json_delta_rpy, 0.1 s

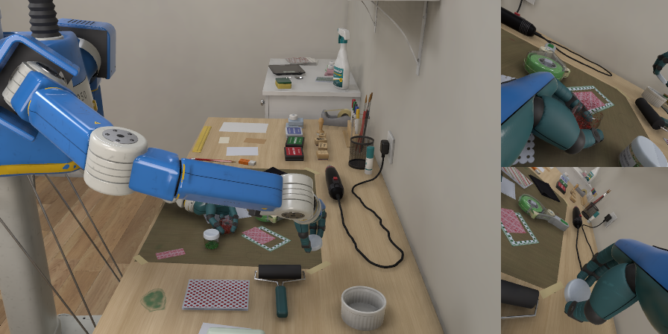R 666 -314 116, 15 17 -98, 44 87 22, 35, tips 16 21 124, 21 71 126, 5 72 125. L 481 -80 12, 26 -91 -33, -96 -28 0, 9, tips 18 -28 124, 16 -58 124, 7 -46 61. Base. Camera 489 -1284 693, 4 92 -38, 100 -4 0

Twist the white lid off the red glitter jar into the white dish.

{"right": {"position": {"x": 15.1, "y": -18.8, "z": -1.5}, "rotation": {"roll": 1.7, "pitch": -1.2, "yaw": -7.9}, "grip": 0.21}, "left": {"grip": 0.00}}
